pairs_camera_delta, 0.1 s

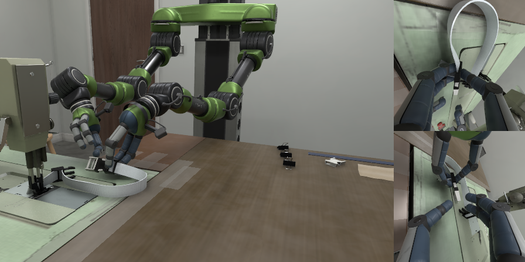R -263 40 721, 37 59 -72, -30 -66 -69, 23, tips 0 -21 146, 12 20 146, -12 19 146. L -199 75 677, -44 87 -21, -22 -33 -92, 1, tips 0 7 144, 12 -8 146, -12 -13 147. Camera 280, 3 -97 -24

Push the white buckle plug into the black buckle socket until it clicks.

R: position x=-15 y=-18 z=+7 rotation rx=+0.0 ry=-0.1 rz=-0.1 grip=+1 thumb thumb_x=+0 thumb_y=+1 thumb_z=+0 index index_x=+0 index_y=+0 index_z=+0 middle middle_x=+0 middle_y=+0 middle_z=+0 | L: position x=-2 y=+6 z=-2 rotation rx=+10.2 ry=+2.0 rz=-2.6 grip=-1 thumb thumb_x=+0 thumb_y=-19 thumb_z=-10 index index_x=+0 index_y=+15 index_z=-8 middle middle_x=+0 middle_y=+19 middle_z=-9
